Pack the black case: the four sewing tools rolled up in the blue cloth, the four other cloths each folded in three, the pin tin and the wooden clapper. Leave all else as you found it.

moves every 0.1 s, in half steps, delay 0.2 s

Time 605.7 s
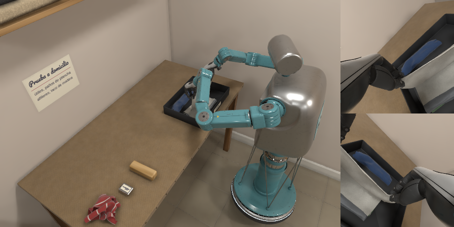C542 R555751605507600495418509557000t515537625i522549625m504549626e631730626 L522754565507600495582492443000t516461625i522447626m504451626e532728484

R515524488496500495500 L518524488498500496500
R514522490 L515522488498500496500
R512516493499500497500 L513518492498500496500
R511512495 L509512494
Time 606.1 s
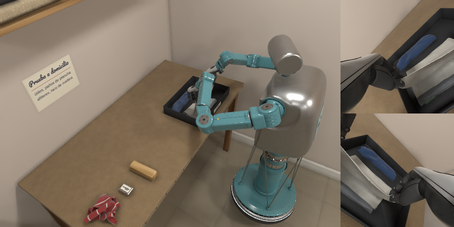C542 R559757603510599493418512556000t515537625i522549625m504549626e633734626 L526760562510599493582488444000t516461625i522447626m504451626e533732482

R505508496498500499500 L505506496
hold
hold
hold
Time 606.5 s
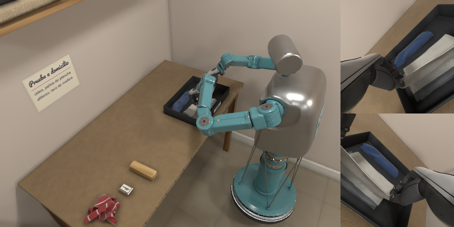C542 R561760601511599493418513556000t515537625i522549625m504549626e634736626 L528762560511599492582486444000t516461625i522447626m504451626e533733481

hold
hold
hold
hold
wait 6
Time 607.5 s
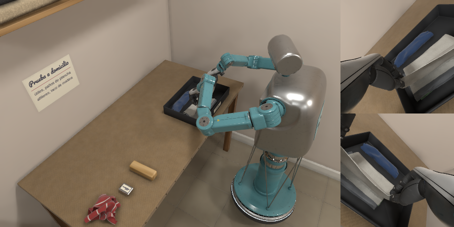C542 R561760601511599492419514556000t515537625i522549625m504549626e634736626 L528762560511599492582486444000t516461625i522447626m504451626e533733481

hold
hold
hold
hold
hold
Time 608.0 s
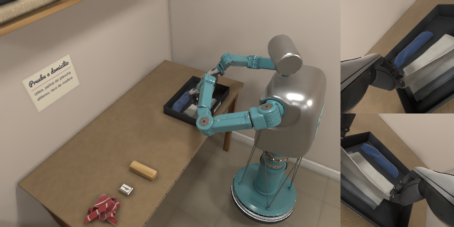C542 R561760601511599492419514556000t515537625i522549625m504549626e634736626 L528762560511599492582486444000t516461625i522447626m504451626e533733481

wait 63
R509508494 L509510494
R517516489 L518520488
R522522486 L525526483
R524526482 L527528482
R522526486 L521528483
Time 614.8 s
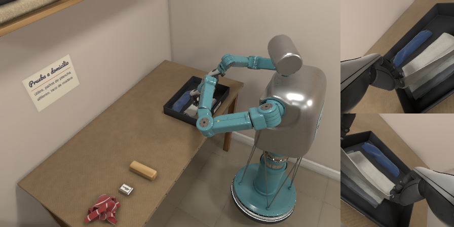C542 R562761600511599492418514556000t515537625i522549625m504549626e635737626 L530765559511599492582486444000t516461625i522447626m504451626e533735479

R514524490 L515524488e501506488
R501518498499500497500 L503516499498500496500
R491516506496500495500 L490510508496500495500
R480512516494500494500 L480508516496500492500
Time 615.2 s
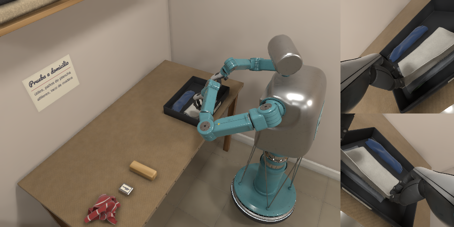C542 R566766597511599492419513556000t515537625i522549625m504549626e638741626 L535770556511599492582486444000t516461625i522447626m504451626e534738476

R474512521494500491500e487488498 L477508521496500492500
R473510523494500491500 L473508523494500491500
R473512523494500491500 L471510522494500491500
R475516519494500491500 L474510521494500491500
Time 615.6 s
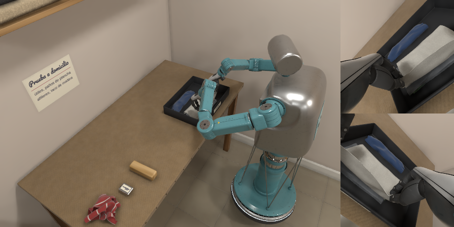C542 R563769600516598489419519556000t515537625i522549625m504549626e636740626 L532772558516598489581481444000t516461625i522447626m504451626e534737479

R475518519494500491500 L478512519496500492500
R477520521494500491500 L476516518496500492500
R477520521496500492500 L475518519494500491500
R475524519496500492500 L474520521494500491500
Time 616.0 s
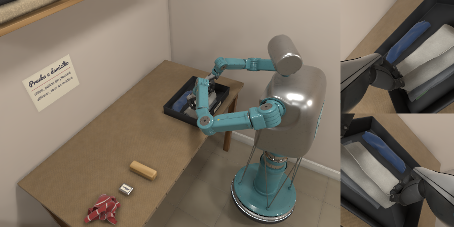C542 R558773604523596484421528555000t515537625i522549625m504549626e633739624 L527774563523596484579473446000t515461625i522447626m504451626e535736485

R475526519494500491500 L477522521494500491500
R477526521494500491500 L478522519494500491500
R477526521493500493500 L478522519496500492500
R478526519494500494500 L478522519496500492500
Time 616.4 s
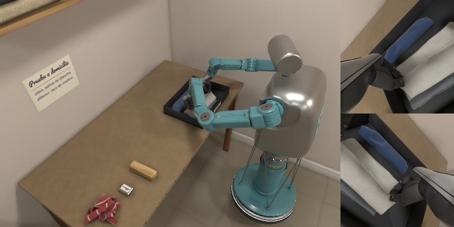C542 R553777608530593480423536553000t515537625i522549625m504549626e628738621 L522779567529593480577464447000t515461625i522448626m504451626e537735491

R479524517496500492500 L479522517496500492500
R481522514496500492500 L482518517494500494500
R484520513496500495500 L484516513496500495500
R488514511498500496500 L488514511498500496500
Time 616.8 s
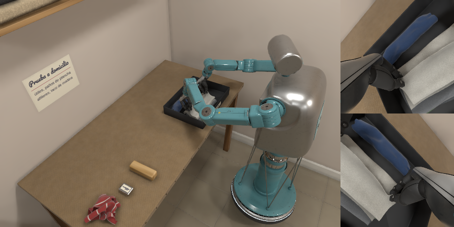C542 R549783612535590476426543551000t515537625i522549625m504549626e623736617 L517783570536590476574457449000t515461625i522448626m504451626e539733499

R490510508499500497500 L490510508498500496500
R495506504 L494506506498500499500
R498504503500500500500
hold
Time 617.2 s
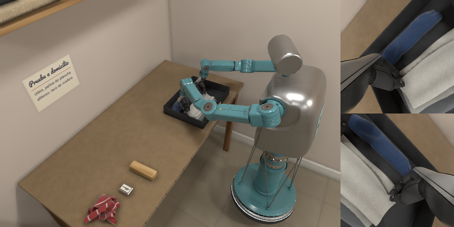C542 R546786614538588473427547550000t515537625i522549625m504549626e618735614 L515786573539588473572453450000t515461625i522448626m504451626e543731506

R500500500
hold
hold
hold
hold
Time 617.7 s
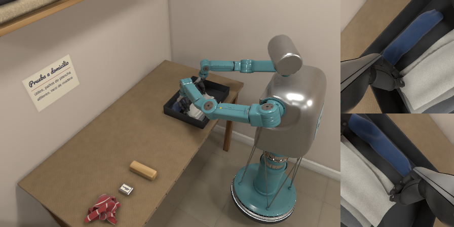C542 R546786615538588473427547550000t515537625i522549625m504549626e618735613 L514786573539588473573453450000t515461625i522448626m504451626e543731507

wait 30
R500498500t501516495i498492497m500495498 L500498500t501484495i498512496m500504498
Rt501511496i498496498m500498498 L501498498t500490496i499507497m500501498
R501496498t500501499i499506500m500507499 L501496498t500501499i499496500m500493500
Rt500504499i500504500m500503499 L501498498t500498499i500498500m500497500
R503498499t501498499i500508499m500508500 L501498498t501502499i500492499m500492500
Rt501490499i500514498m500512500 Lt501509499i500484498m500489500
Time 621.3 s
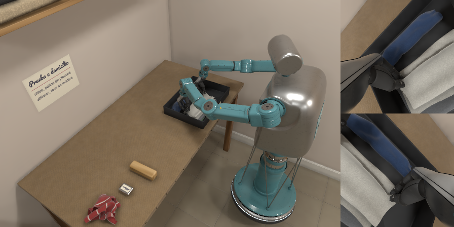C542 R546786615538588473427547550000t514538625i521551626m504551625e618735613 L515786573539588473573453450000t515462625i521449626m504449625e543731506

Rt501489500i500513499 L500498500t501510499i500484498
Rt500493500i500506500m500506500 Lt500507500i500492500
Ri500500501 Lt500502500i500500501
Rt500499500i500499501m500501500 Lt500501500i500501501m500499500
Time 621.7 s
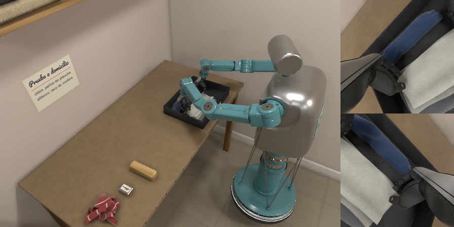C542 R546786614538588473427547550017t515531624i521564624m504563625e618735614 L515786573539588473573453450017t515469624i521436624m504437625e542731506

Lm500499500
Rt500498500i500501500m500502500 Lt500502500i500499500m500498500
hold
R498498499i500501500
R496496502502500504500 L498498503502500504500
R492496504504500508500i500501500 L494496506506500509500i500499500m500499500
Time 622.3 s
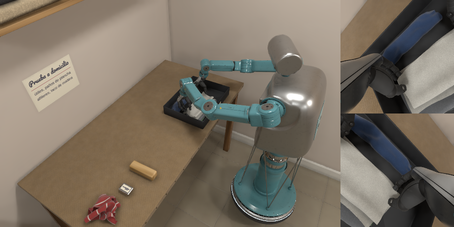C542 R546786614538588473427547550023t515528624i521566625m504566625e618735614 L515785573539588473573453450023t515473624i521434625m504434625e542731506

R489494509508500513500 L488494507510500514500
R486490510512500518500t500499500i500501500m500501500 L486490507511500517500t500501500
R488488507514500519500 L487488508512500518500
R492486504512500518500 L491484506512500518500
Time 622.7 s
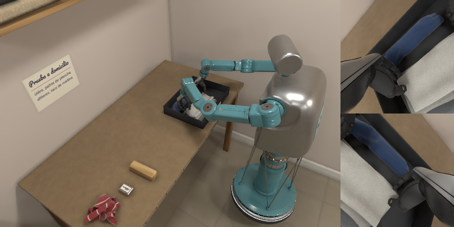C542 R544785616534591477425541552024t515527624i521566625m504567625e620735615 L513785574533591477575459448025t515473624i521433625m504433625e541732504

R496480502511500517500 L496480502512500518500
R499474502509500516500 L500476500512500515500
R503468499510500514500 L503470499510500514500e486494474
R504464498510500514500 L501464498508500513500
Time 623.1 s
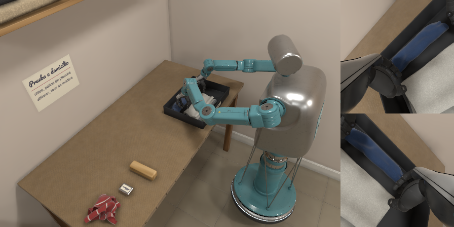C542 R542782617521597485420526555026t515526624i521567625m504567625e624737618 L511781576521597485580474445026t515474624i521433625m504433625e539733498

R503460499508500513500e515488517 L501460498508500513500
R501460498507500512500i500501500e511486517 L504460498507500512500
R505458496508500510500t500503500i500498500m500499500 L508458496508500510500t500496500i500503500m500501500
R510458492506500509500t500501500i500499500m500498500 L513458492506500509500t500499500i500501500
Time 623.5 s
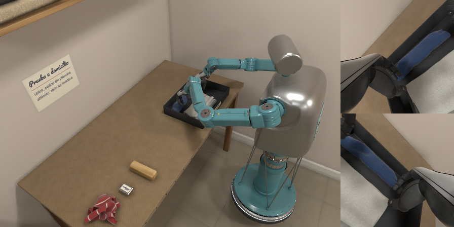C542 R542774617511599492418514556026t515526624i521567625m504567625e628736622 L511774575511599492582486444026t515474624i521433625m504433625e536732493

R517454489506500509500t500502500m500499500 L520454484506500509500t500497500i500502500m500502500
R523454484506500509500t500506499i500496499m500498499 L528454480506500509500t500500501
R525458483506500509500t500501500i499500500m501500500 L530456479506500509500t500497499i500503499
R525460483504500508500t500503500i500498500m500498500 L530460479504500508500t500499500i500501500m500501500
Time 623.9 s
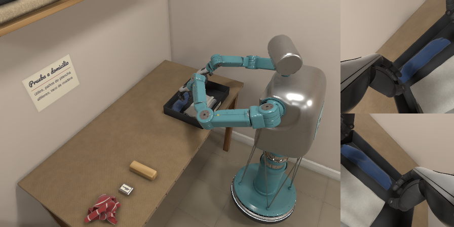C542 R544765616504600497418505557023t515528624i521566625m504566625e630734625 L513765574504600497582495443022t515472624i521435625m504434625e534731489

R522468486504500505500t500498501i500502501m500501501 L527468482504500505500
R517476489502500504500t500503500i500498500m500499500 L520476487502500504500
R509486494t500498500i500499500 L510486492
Ri500499500m500499500
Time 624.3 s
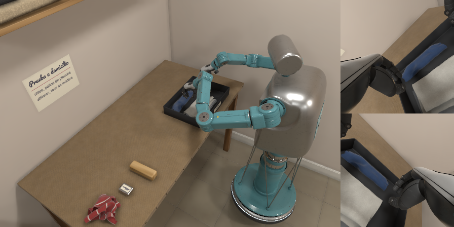C542 R549757612498600502418497557019t515531624i521565625m504565625e633733627 L519757570498600502582503443019t515470624i521436625m504435625e533730484

R500500500
hold
Rt500499500i500502500m500501500 L501500498t500502500i500498500m500499500
R501502491503492502500 L504496483498502499500
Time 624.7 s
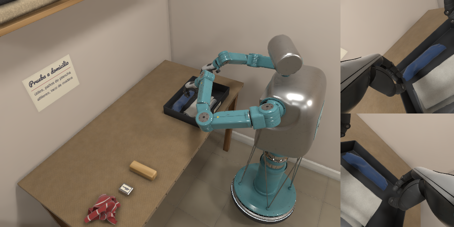C542 R550755612497600502418496557020t515529624i521564625m504564625e634733627 L520755569497600502582504443019t515470624i521436625m504435625e532729484

R502506482506486506500t500498500i500503500m500503500 L505492463498504496500t500503500i500497500m500498500
R504508476505480511500m500502500 L508488445498506496500m500498500
R504508472506476513500t500497500i500503500m500503500 L508486433498508496500t500503500i500498500m500497500e489490437
R505510470507474514500i500502500 L510482427496508495500i500498500
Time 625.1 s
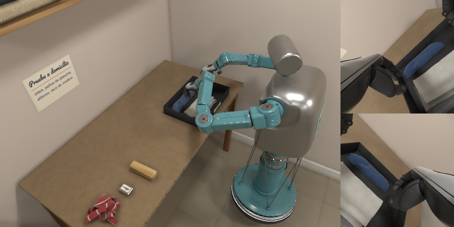C542 R550756609494600504414493551024t515528624i521566625m504566625e635734628 L521754563498600501581502442024t515473624i521433625m504434625e532729481

R505512467507472514500t500497500i500502500m500503500 L510480423496508495500t500502500i500498500m500498500
R505512467504470515500 L510482420496508495500t500502500i500498500m500498500
R506512466503470517500t500497500i500503500m500502500 L509482417494508494500t500503500i500498500m500498500
R506512466503470517500e535510509 L510480420494508494500i500498500m500498500
